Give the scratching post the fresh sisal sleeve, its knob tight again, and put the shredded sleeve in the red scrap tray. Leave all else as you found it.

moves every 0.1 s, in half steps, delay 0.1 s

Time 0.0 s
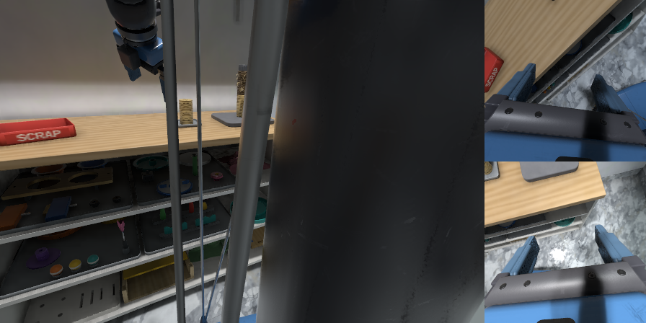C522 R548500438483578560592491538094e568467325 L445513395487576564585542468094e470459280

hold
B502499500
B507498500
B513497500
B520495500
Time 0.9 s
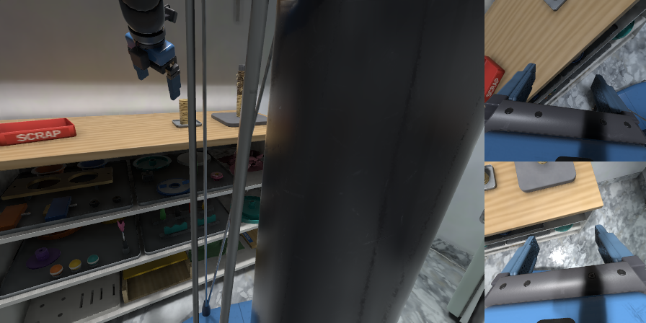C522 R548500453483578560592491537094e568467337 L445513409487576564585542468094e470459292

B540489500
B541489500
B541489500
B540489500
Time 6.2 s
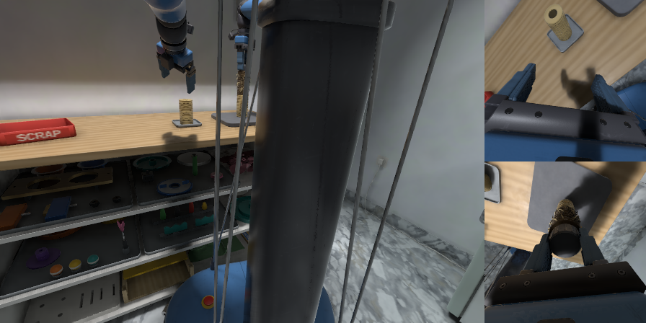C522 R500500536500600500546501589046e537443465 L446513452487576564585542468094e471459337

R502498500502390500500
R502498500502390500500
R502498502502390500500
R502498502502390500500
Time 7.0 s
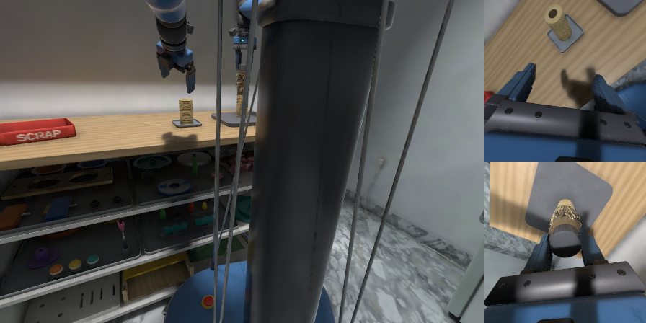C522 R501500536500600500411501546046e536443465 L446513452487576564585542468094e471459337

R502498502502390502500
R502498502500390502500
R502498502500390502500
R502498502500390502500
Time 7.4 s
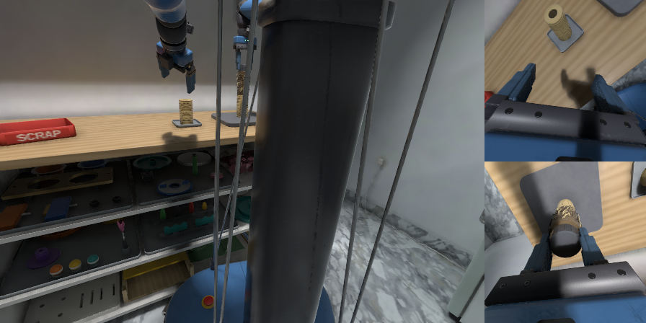C522 R501500536501600500411501455046e536443464 L446513452487576564585542468094e471459337

R502498502500390502500
R502498502500390502500
R502498502500390500500
R500498502500390500500
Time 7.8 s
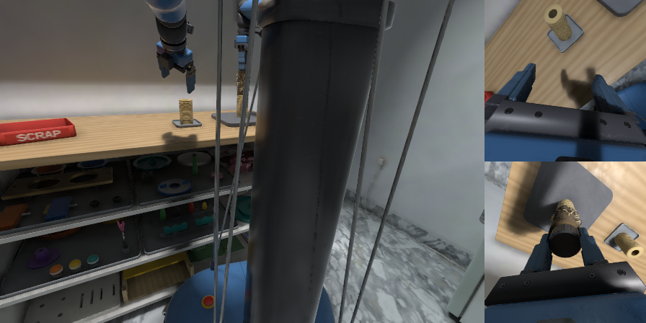C522 R501500536500600500464501407046e537443464 L446513452487576564585542468094e471459337

R500498502500392500500
R502498500500390500500
R502498500500390500500
R502498500500390500500
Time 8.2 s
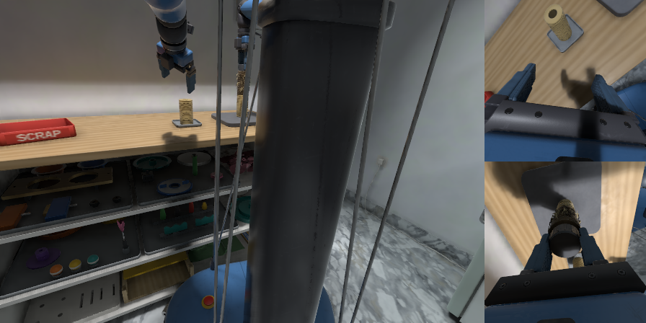C522 R501500536500600501545501411046e537443464 L446513452487576564585542468094e471459337

R502498500500390500500
R502498500500390500500
R502498500500390498500
R502498500500398498512
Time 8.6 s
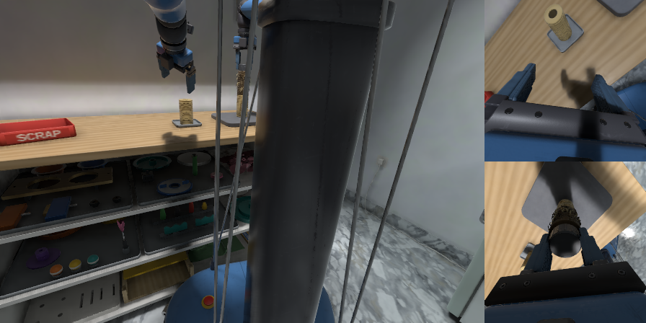C522 R501500536499600500599501484046e537443464 L446513452487576564585542468094e471459337

R502498500500432498500
R502498500500468498500
R500500500500488500500
hold
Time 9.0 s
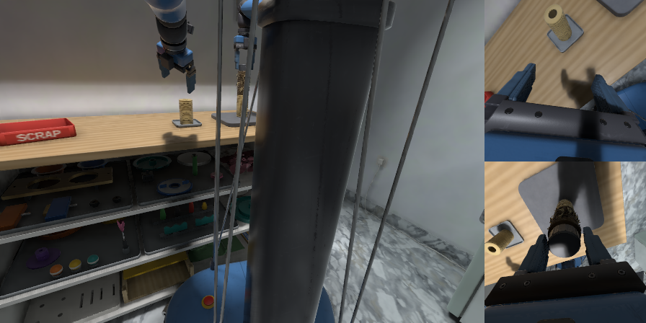C522 R501500536500600500596500527058e537443465 L446513452487576564585542468094e471459337

hold
hold
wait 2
R500498498500548500500
R500498498500594500500
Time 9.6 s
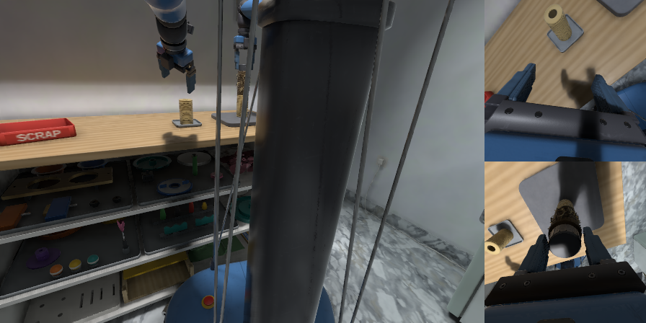C522 R501500536500600500597500523058e537443465 L446513452487576564585542468094e471459337

R500500500500608500500
R500500500500608500500
R500500500500610500500
R500500500500610500500
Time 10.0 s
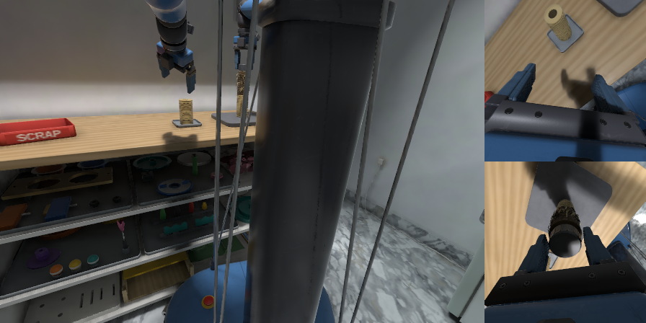C522 R501500536500600500583500445058e537443464 L446513452487576564585542468094e471459337

R500500500500610500500
R500498500500610500500
R500498500500610500500
R500500500500610500500
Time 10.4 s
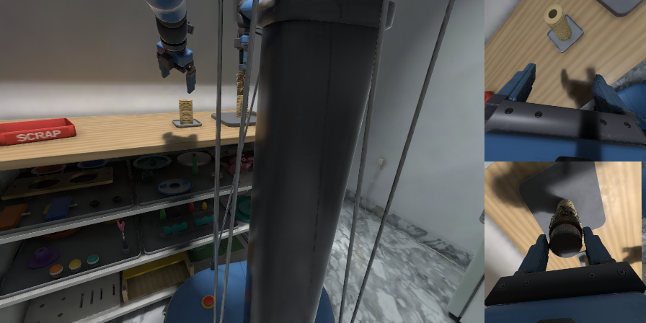C522 R501500536500600501514500401058e537443464 L446513452487576564585542468094e471459337

R500500498500610502500
R500500500500610502500
R500500500500608500500
R500498500500608500500
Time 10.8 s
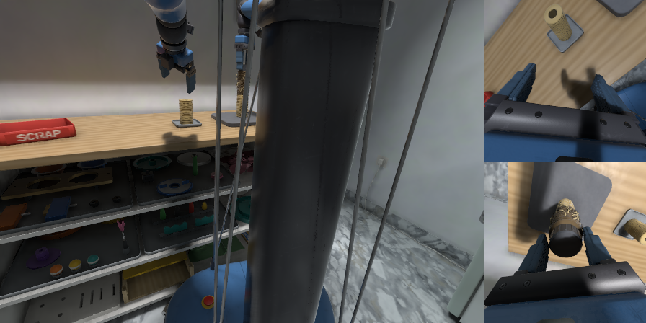C522 R501500536500600500436500423058e537443464 L446513452487576564585542468094e471459337

R500498500500610500500
R500500500500610500500
R500500500500610502500
R500500498500610502500
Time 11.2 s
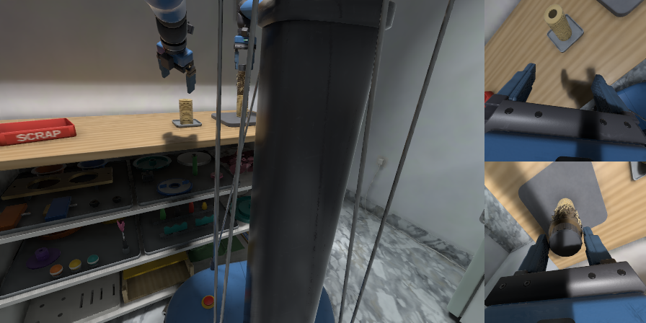C522 R501500536500600500400500496058e536443465 L446513452487576564585542468094e471459337

R502500498500610500500
R500500500500610500500
R500498500500610500500
R500498500500610500500
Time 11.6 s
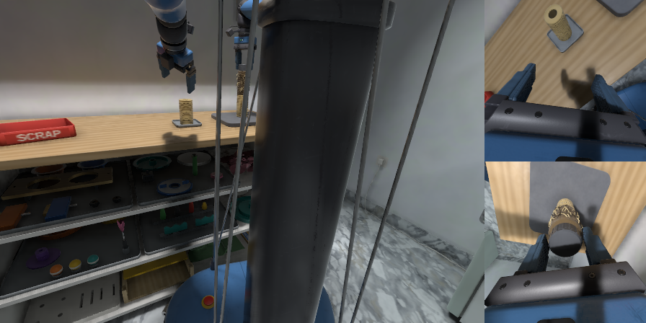C522 R501500536500600500430500572058e537443464 L446513452487576564585542468094e471459337

R500500500500610500500
R500500500500608502500
R500498500500608502500
R500500500500610500500
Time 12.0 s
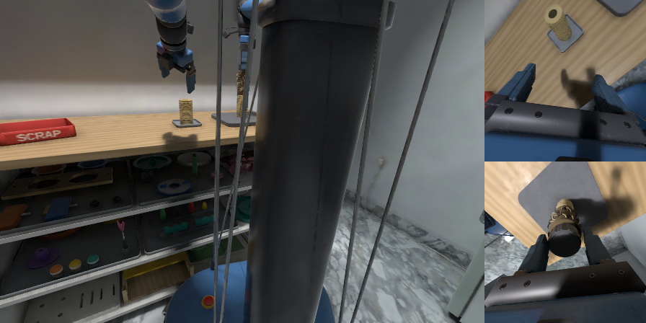C522 R501500536500600500496500600058e537443465 L446513452487576564585542468094e471459337

R500500500500610500500
R500500498500604500477
R500500498500570500500
R500500500500532500500
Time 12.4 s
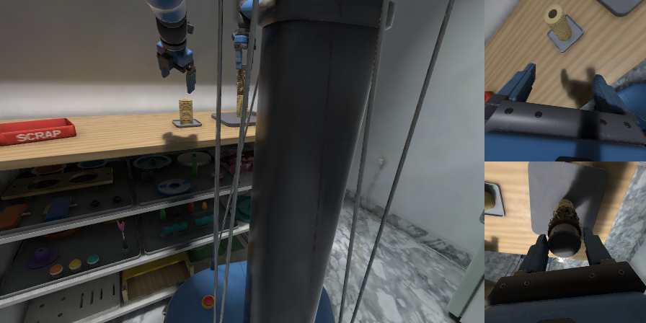C522 R501500536500600500575500566058e537443465 L446513452487576564585542468094e471459337

hold
R500498500
hold
hold
hold
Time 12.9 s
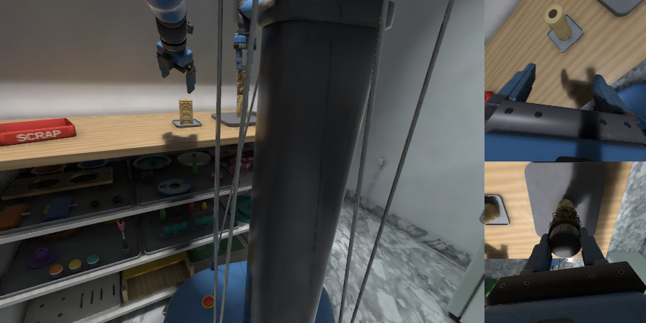C522 R501500536500600500580500560047e537443464 L446513452487576564585542468094e471459337

hold
R502498500500454498500
R502498500500408498500
R502498500500392500500
R502498500502390500500
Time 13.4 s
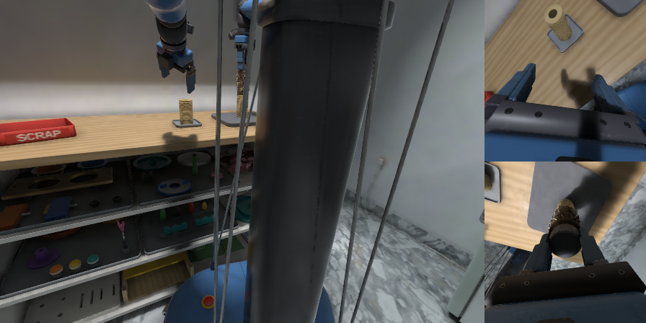C522 R501500536500600500546500589047e537443465 L446513452487576564585542468094e471459337

R502498500502390500500
R502498500502390500500
R502498502502390500500
R502498502502390500500
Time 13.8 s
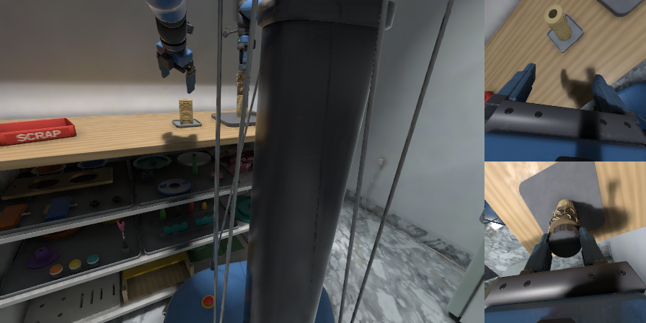C522 R501500536500600500474500597047e537443465 L446513452487576564585542468094e471459337

R502498502502390500500
R502498502502390500500
R502498502502390500500
R502498502502390500500
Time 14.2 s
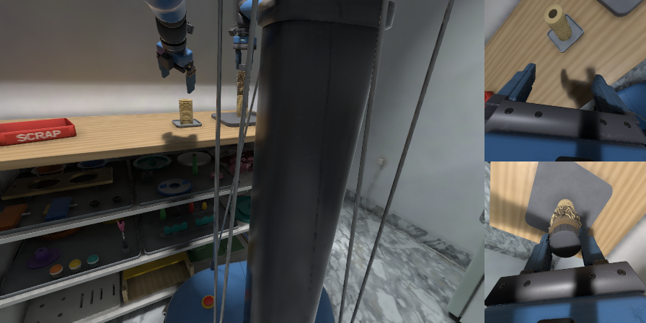C522 R501500536500600500407500536047e536443465 L446513452487576564585542468094e471459337

R502498502502390500500
R502498502500390500500
R502498502500390502500
R502498502500390502500
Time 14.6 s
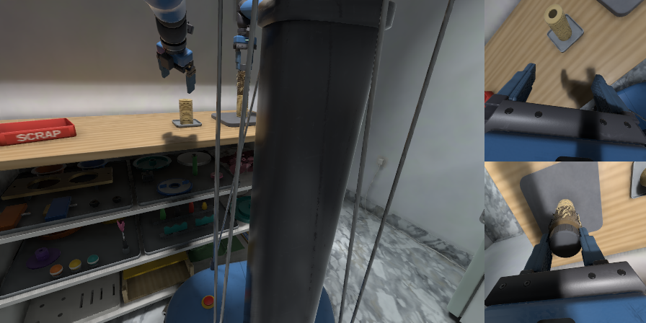C522 R501500536500600500411500454047e536443465 L446513452487576564585542468094e471459337

R502498502500392502500
R502498502500390500500
R502498502500390500500
R502498502500390500500
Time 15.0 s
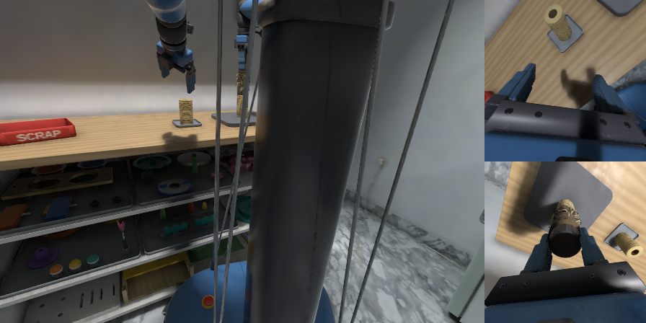C522 R501500536500600500474500403047e536443464 L446513452487576564585542468094e471459337

R502498502500390500500
R502498500500390500500
R502498500500390500500
R502498500500390500500
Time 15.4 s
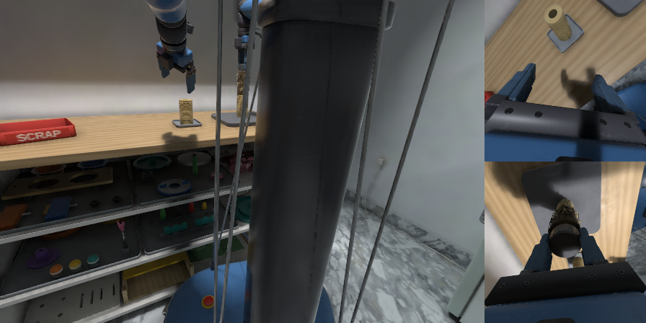C522 R501500536500600500554500416047e537443464 L446513452487576564585542468094e471459337

R502498500500390500500
R502498500500390500500
R502498500500392500500
R502498500500398498511
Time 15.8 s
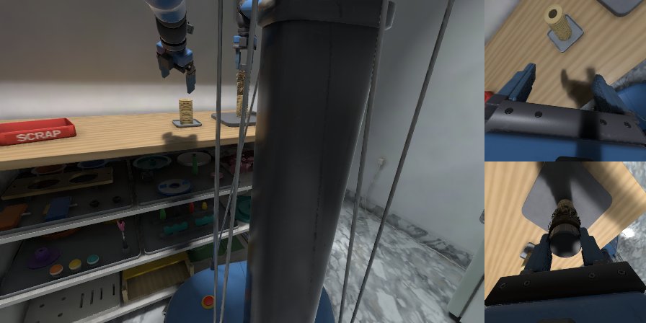C522 R501500536500600500597501474047e537443464 L446513452487576564585542468094e471459337

R502498500500430498500
R502498500500468500500
R502498500500490500500
hold
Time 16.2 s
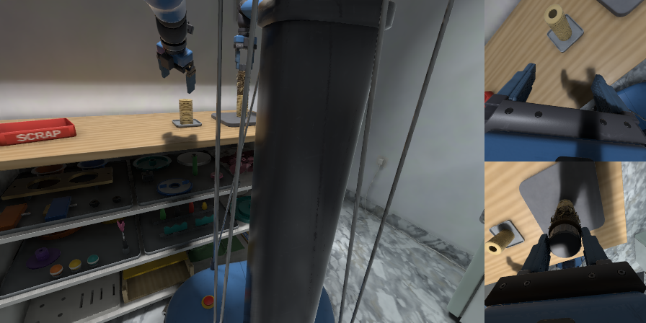C522 R501499536499600500596501527058e537443464 L446513452487576564585542468094e471459337

R500500500500500498500
hold
hold
hold
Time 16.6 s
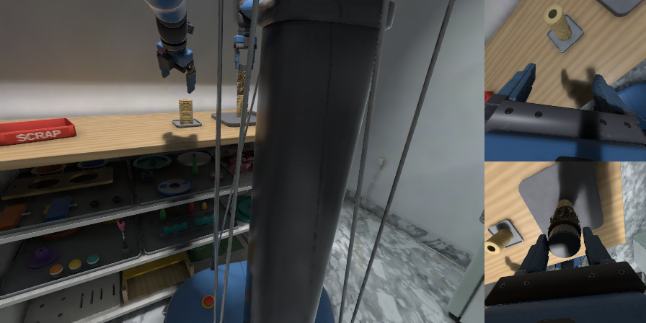C522 R501499536500600500596500528058e537443465 L446513452487576564585542468094e471459337

hold
R500500498500546500500
R500500498500592500500
R500500500500608500500
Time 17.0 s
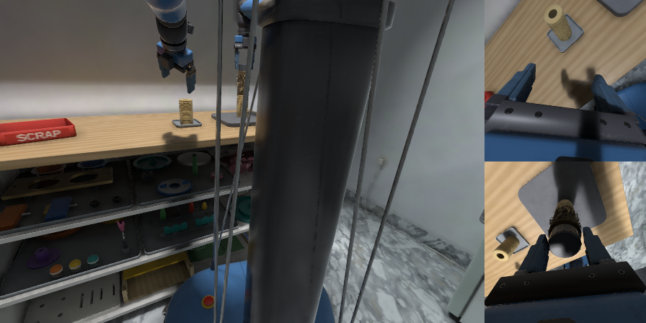C522 R501499536500600500600500504058e537443464 L446513452487576564585542468094e471459337

R500498500500610500500
R500498500500610500500
R500500500500610500500
R500500500500610500500
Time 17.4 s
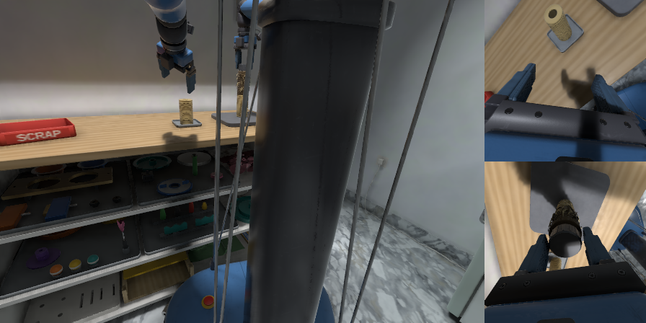C522 R501499536500600500570500429058e536443465 L446513452487576564585542468094e471459337

R500500500500610500500
R500500500500610500500
R500498500500610500500
R500498500500610500500
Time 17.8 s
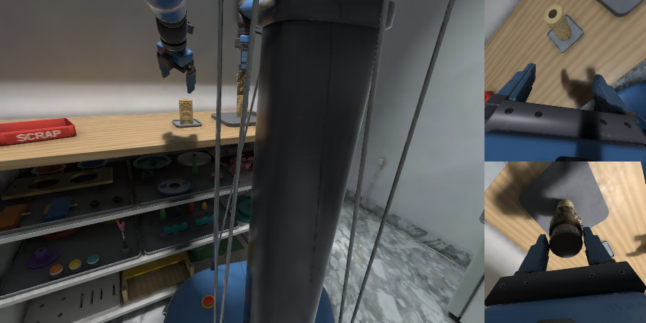C522 R501499536500600500494500400058e536443465 L446513452487576564585542468094e471459337

R500500500500610500500
R500500498500610500500
R500498498500608500500
R500500500500610500500
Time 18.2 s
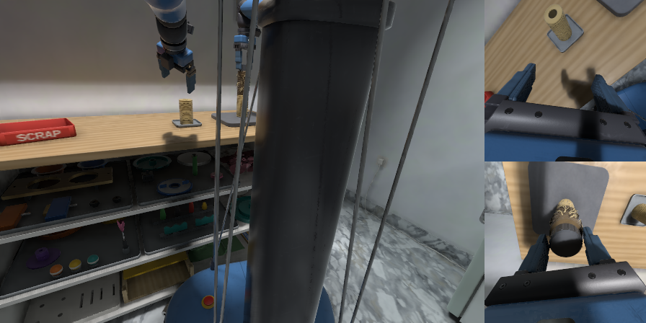C522 R501499536500600500428500430058e536443465 L446513452487576564585542468094e471459337

R500500500500610500500
R500500500500610500500
R500500500502610500500
R500498500502610500500
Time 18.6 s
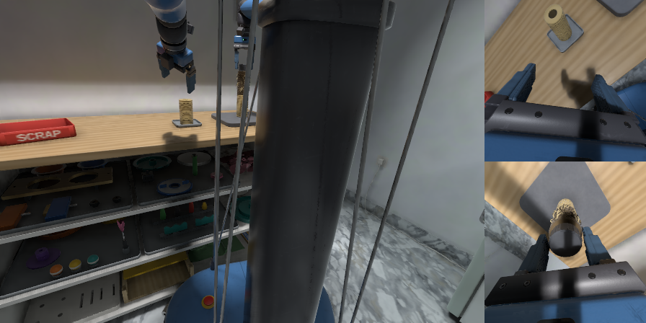C522 R501499536500600500400500507058e536443465 L446513452487576564585542468094e471459337

R500498498500610502500
R500500500500608502500
R500500500500608500500
R500500500500610500500
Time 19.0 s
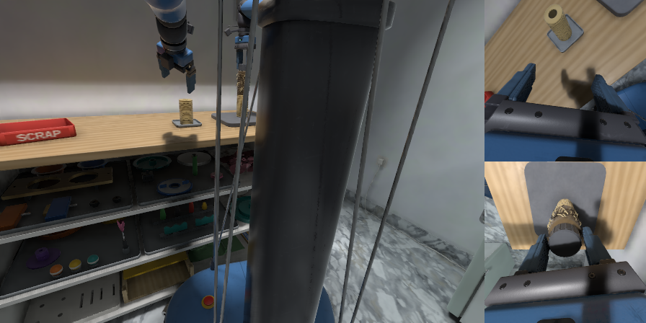C522 R501499536500600500446500584058e537443464 L446513452487576564585542468094e471459337

R500500500500610500500
R500500500500610500500
R500498500500610500500
R500498498500610500500
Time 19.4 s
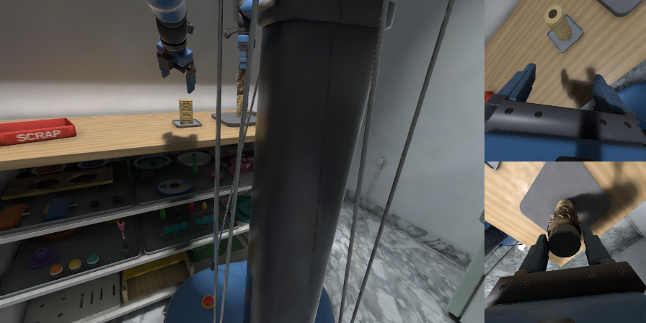C522 R501499536500600500517500599058e536443465 L446513452487576564585542468094e471459337

R500500498500602500478
R500500500500568500500
R500500500500532500500
hold
